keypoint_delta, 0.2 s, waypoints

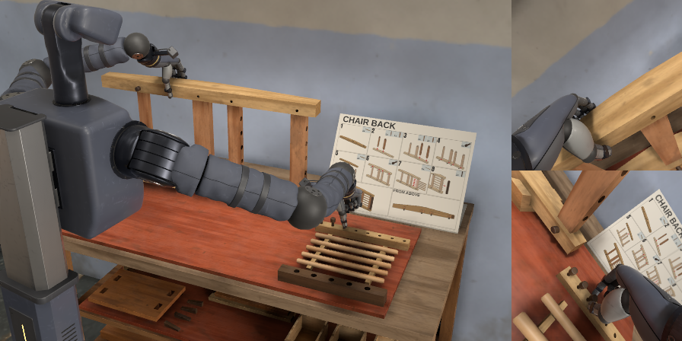R 246 941 1610, 15 99 -2, 16 0 99, 2, tips 15 34 124, 16 58 125, 6 44 70, -10 41 62, -21 39 56. L -253 630 1902, 16 97 19, -40 24 -89, 64, tips 15 -8 125, 20 -87 125, 3 -86 125, -13 -85 121, -28 -86 109. Base. Camera 1000, 0 43 90, 100 1 0

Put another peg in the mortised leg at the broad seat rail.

R499481499502499505500499496t501511497i502489496m500500497r500500497l501501499 L499500498507497517495501490t501457490i500525497m500512498r500506500l500501500 B500500499
